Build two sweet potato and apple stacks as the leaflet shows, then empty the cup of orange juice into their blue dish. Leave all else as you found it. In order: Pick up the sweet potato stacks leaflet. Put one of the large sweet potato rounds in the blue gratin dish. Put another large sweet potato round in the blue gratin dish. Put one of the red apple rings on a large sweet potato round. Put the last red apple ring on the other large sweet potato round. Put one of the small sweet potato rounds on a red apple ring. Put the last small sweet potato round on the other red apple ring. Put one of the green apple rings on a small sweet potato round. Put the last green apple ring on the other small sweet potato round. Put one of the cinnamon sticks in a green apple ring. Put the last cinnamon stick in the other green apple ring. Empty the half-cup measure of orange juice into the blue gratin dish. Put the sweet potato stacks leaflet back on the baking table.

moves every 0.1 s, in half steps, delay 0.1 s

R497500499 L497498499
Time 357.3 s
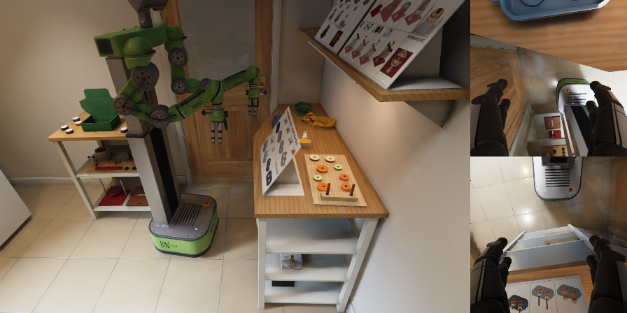C534 R476660552500600500519500598126t518426647i518574647m482574647r482426647e405625541 L527671656500600500481500402126t518574647i518426647m482426647r482574647e453624644

B502505500
B506516500
B512530500
B515539500
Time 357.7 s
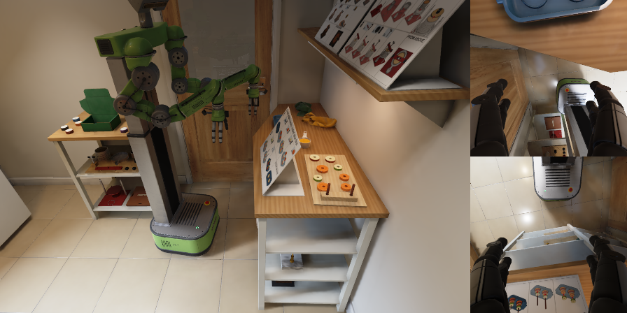C534 R477660554500600501519499598126t518426647i518574647m482574647r482426647e406625544 L529670658500600501481501402126t518574647i518426647m482426647r482574647e454624646

B515540500
B512532500
R496498497 B507517500
hold
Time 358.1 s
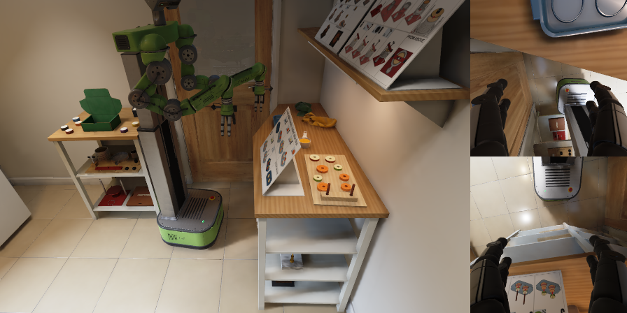C534 R488660572499600499519501598126t518426647i518574647m482574647r482426647e415625558 L539672676499600499481499402126t518574647i518426647m482426647r482574647e463624660

hold
hold
hold
hold
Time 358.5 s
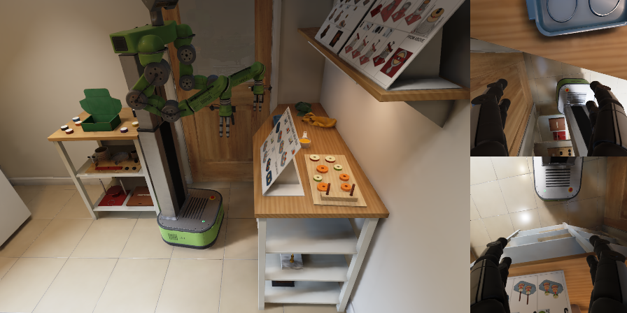C534 R485660567500600501519499598126t518426647i518574647m482574647r482426647e415625558 L537670671500600501481501402126t518574647i518426647m482426647r482574647e463624660

hold
hold
hold
hold
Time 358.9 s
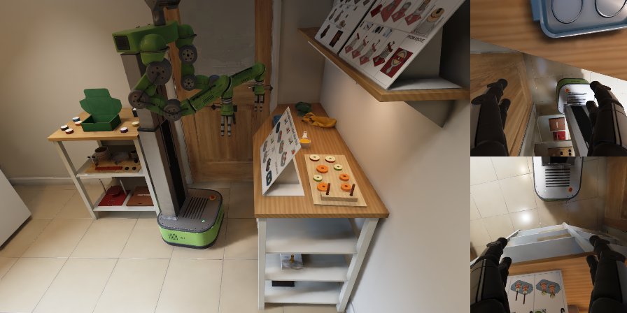C534 R487660570500600500519500598126t518426647i518574647m482574647r482426647e416625559 L539671674500600500481500402126t518574647i518426647m482426647r482574647e464624661

hold
R508494494500492496500t500504500i500496500m500496500r500504500
R524486495498484492500t500509500i500491500m500491500r500509500
R537478493495476489500t500512500i500488500m500488500r500512500
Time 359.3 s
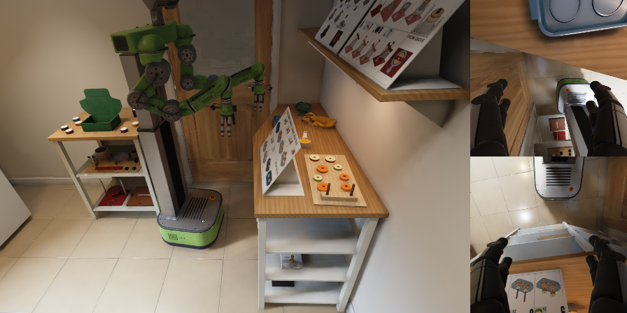C534 R488659569502600500515500599126t518428647i518571647m482571647r482429647e416625559 L538670673500600500481500402126t518574647i518426647m482426647r482574647e463624661

R541474489494470487500t500510500i500489500m500489500r500511500
R544472485491468486500t500507500i500489500m500489500r500511500
R543472484491468486500t500506500i500489500m500489500r500511500
R546470485489466487500t500505500i500489500m500489500r500511500e531498505
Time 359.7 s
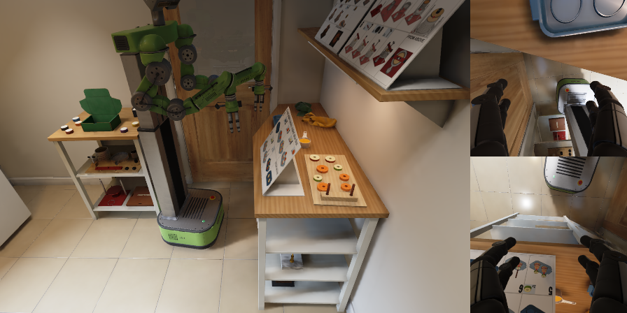C534 R498654566511599496494505600100t518441647i518557647m482557647r482443647e421625559 L538671674500600500481500402126t518574647i518426647m482426647r482574647e463624661

R546468485486466489500t500506500i500489500m500489500r500511500e534496506 L497498499
R548468485484468490500t500507500i500489500m500489500r500511500e539496508
R548468485483468493500t500508500i500489500m500489500r500511500e539492508
R548468485480468496500t500509500i500489500m500489500r500511500e544486508
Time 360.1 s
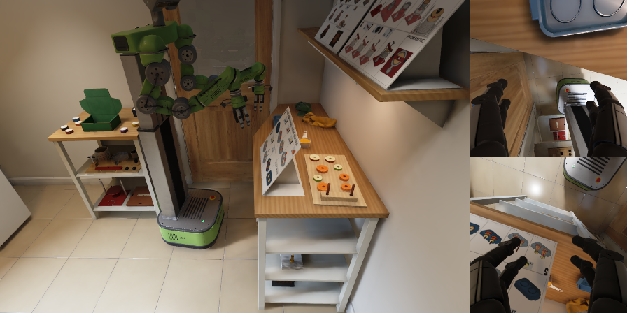C534 R508648563519598490471515594079t518449647i518544647m482544647r482456647e428623560 L538671673500600500481500402126t518574647i518426647m482426647r482574647e463624661

R547464486479470497500t500509500i500488500m500488500r500512500e543482510
R547466486479470499500t500509500i500488500m500488500r500512500e546484509
R548466484479470502500t500509500i500489500m500489500r500511500
R548466484478472504500t500511500i500494500m500494500r500506500
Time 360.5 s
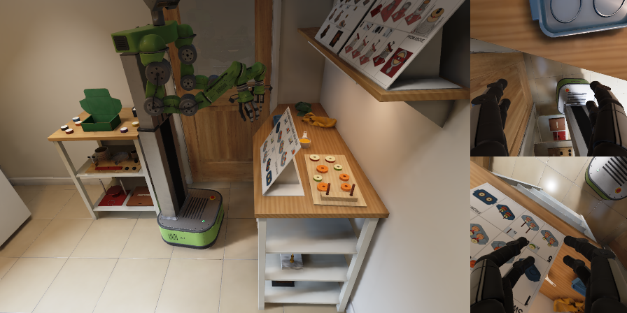C534 R519641560523595480450529582055t518460647i518531647m482531647r482469647e437620562 L538671674500600500481500402126t518574647i518426647m482426647r482574647e463624661

R548466484478472506500t500512500i500496500m500496500r500504500
R548466485478472509500t500504499i500494498m500494498r500506498
R548466484478474510500t500514496i500477492m500477492r500523492
R548468484479474512500t500504500i500500499m500500499r500500499
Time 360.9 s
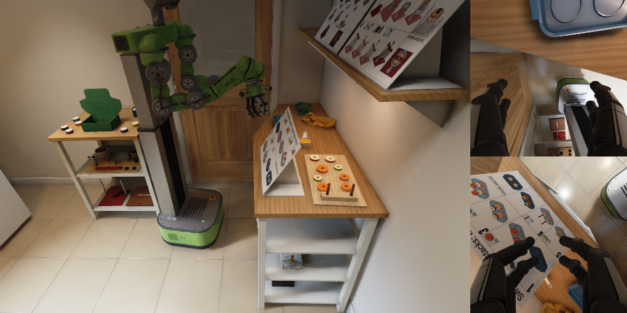C534 R530634556522593470433537565037t518470647i518523646m482523646r482477646e447612564 L538671674500600500481500402126t518574647i518426647m482426647r482574647e463624661

R545470483478474515500t500511498i500490497m500490497r500510497
R544470481479474517500t500498502i500512504m500512504r500488504
R544470481482476518500
R543472479483476519500
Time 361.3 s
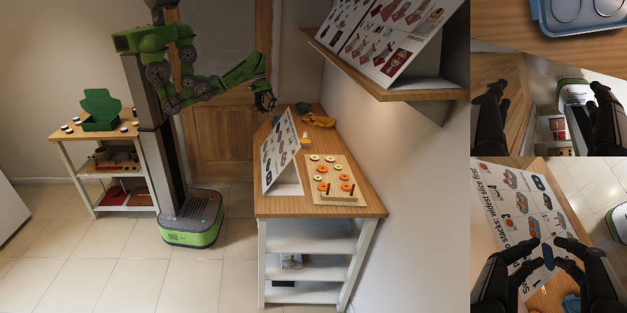C534 R540628553517590460418536545024t518478646i518518645m482518645r482482645e457603566 L538671674500600500481500402126t518574647i518426647m482426647r482574647e463624661

R541474480483474519500
R541476478483474519500
R541476478485476520500e551466504
R540480476486476522500e553472503
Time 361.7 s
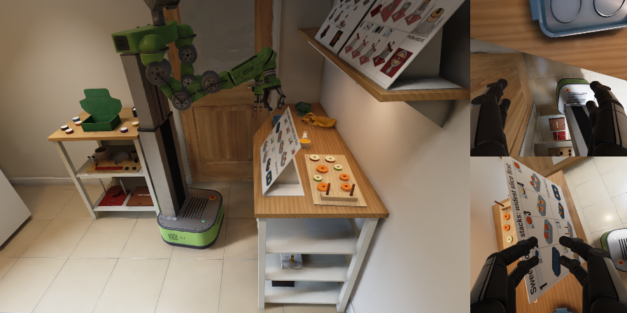C534 R549623548511587451407526525033t518475647i518525647m482525647r482475647e468593567 L538671674500600500481500402126t518574647i518426647m482426647r482574647e463624661

R539484475488474521500e551476500
R539486470488472521500e546476498
R535490467491474522500e544480494
R532498465491474522500e540486492
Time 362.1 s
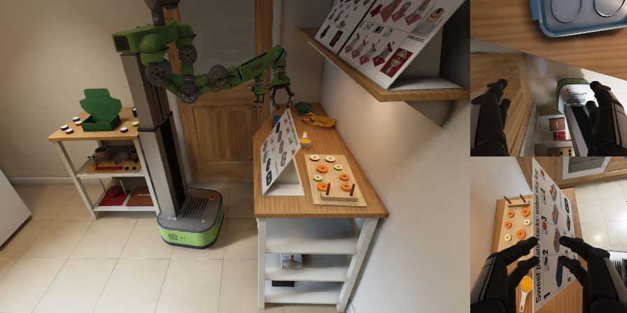C534 R558619543506583445401511506033t518475647i518525647m482525647r482475647e478586567 L538671674500600500481500402126t518574647i518426647m482426647r482574647e463624661

R531506463493472521500e537494489 Le504498500
R526514461493472521500e527496487
R517520461494472520500e522504485 Le504496500
R508522467497476517500e514516487 Le504496500
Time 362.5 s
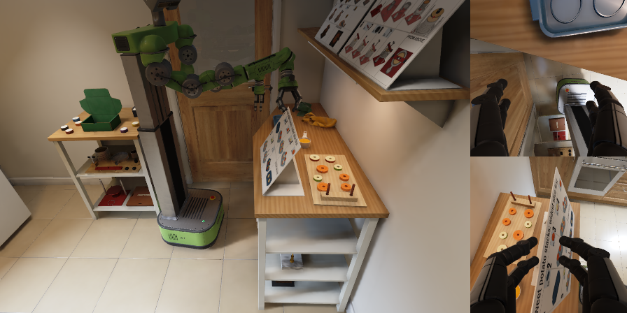C534 R565621535502581441401493486033t518475647i518525647m482525647r482475647e486583565 L538671674500600500481500402126t518574647i518426647m482426647r482574647e463624661

R504518476497482512500
R500508487498490505500
R496502495
hold
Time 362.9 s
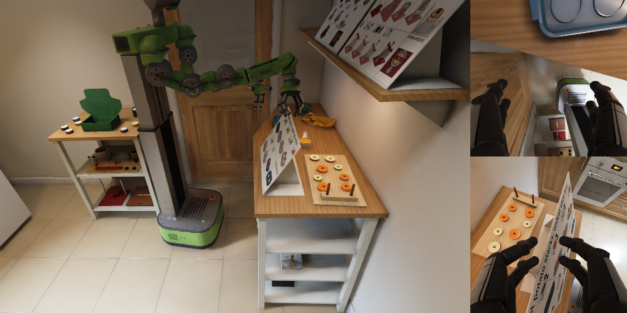C534 R566624531503580440404485476033t518475647i518525647m482525647r482475647e488585563 L538671674500600500481500402126t518574647i518426647m482426647r482574647e463623661

hold
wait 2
R495498498
R492498497
hold
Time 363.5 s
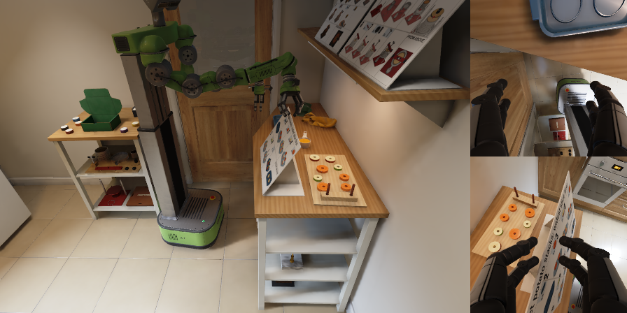C534 R566624531503580440404485476033t518475647i518525647m482525647r482475647e487586563 L538671674500600500481500402126t518574647i518426647m482426647r482574647e463623661

hold
hold
R494510487t500503500i500497500m500497500r500503500
R491524478t500503499i500496499m500496499r500504499
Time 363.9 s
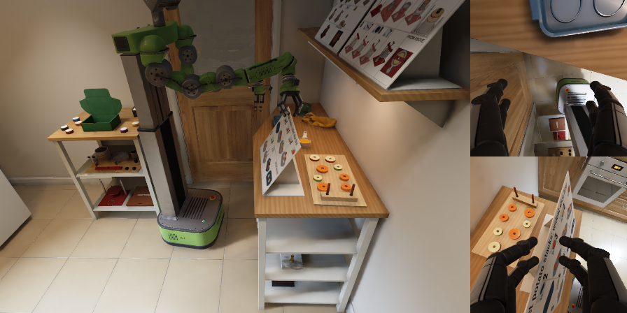C534 R566624531503580440404485476033t518475647i518525647m482525647r482475647e487586563 L538671674500600500481500402126t518574647i518426647m482426647r482574647e463623661

R489532472t500509497i500488496m500488496r500512496
R489532472t500501500i500499500m500499500r500501500
R488532470t500505499i500493498m500493498r500508498
R488530470t500504499i500494498m500494498r500507498
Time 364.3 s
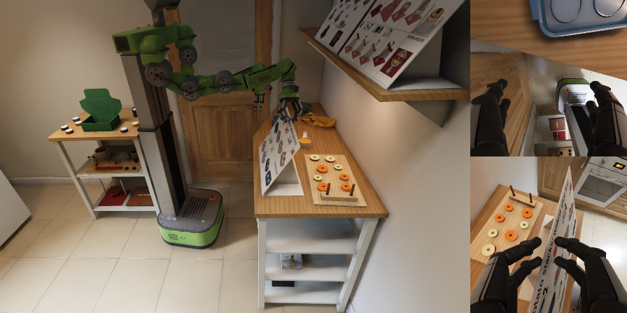C534 R564631525503580440404485476021t518481646i518518645m482518645r482481645e486592561 L538671674500600500481500402126t518574647i518426647m482426647r482574647e463623661

R488528475500498500500t500507498i500491497m500491497r500510497
R490526478t500497501i500505502m500505502r500496502
R494514487t500495502i500507503m500507503
R496504495
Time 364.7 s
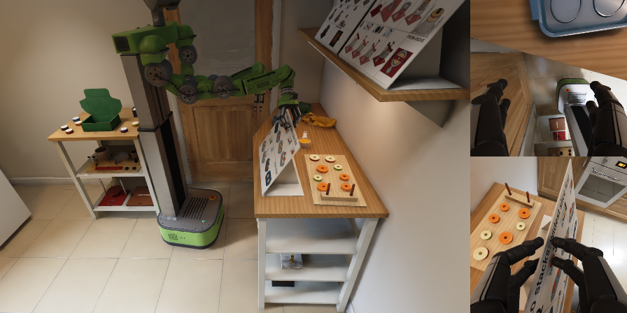C534 R563637520503580440404485475015t518484645i518515644m482515644r482486645e484597558 L538671674500600500481500402126t518574647i518426647m482426647r482574647e463623661

hold
Rt500502501i500499501m500499501r500502501
Rt500504500i500496500m500496500r500504500
Rt500505500r500505500
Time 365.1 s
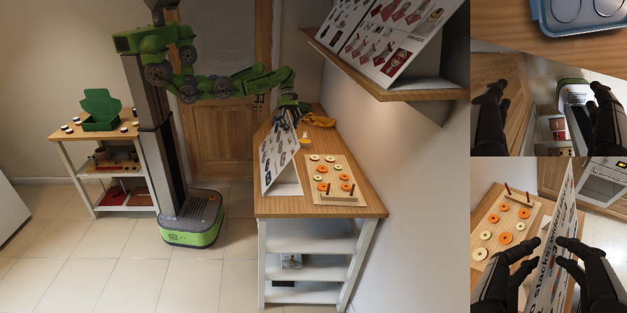C534 R563637520503580440404485475021t518481647i518519647m482519647r482482647e484598558 L538671674500600500481500402126t518574647i518426647m482426647r482574647e463623661

Rt500505500i500495500m500495500r500506500
Rt500505500i500495500m500495500r500505500
Rt500505500r500505500
Rt500505500i500495500m500495500r500506500
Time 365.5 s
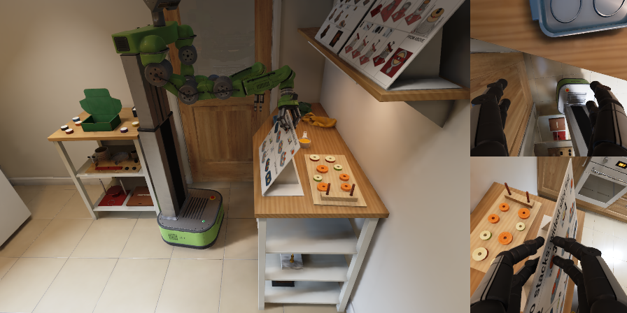C534 R563637520503580440404485475011t518487647i518514647m482514647r482487647e484598558 L538671674500600500481500402126t518574647i518426647m482426647r482574647e463623661

Rt500505500i500495500m500495500r500505500
Rt500505500i500495500m500500499r500506500
Rt500501499i500498499m500498499r500502499
Rt500507496i500489495m500489495r500510495
Rt500513493i500480490m500480491r500518490
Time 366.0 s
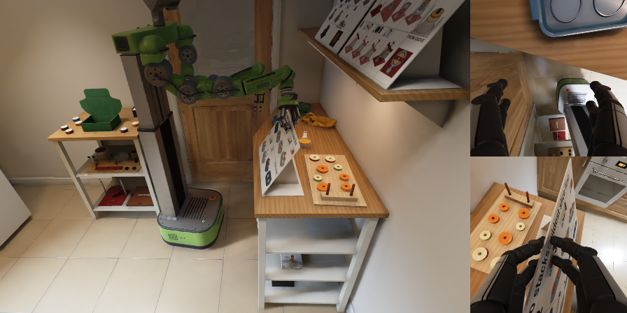C534 R563637520503580440404485475002t518492647i518511647m482512646r482493647e484598558 L538671674500600500481500402126t518574647i518426647m482426647r482574647e463623661

R495498498t500516491i500475486m500475487r500523486
R482490500496506500500i500477488m500477488r500522487
R468484502494514501500i500478488m500478489r500523487
R457480503492518502500
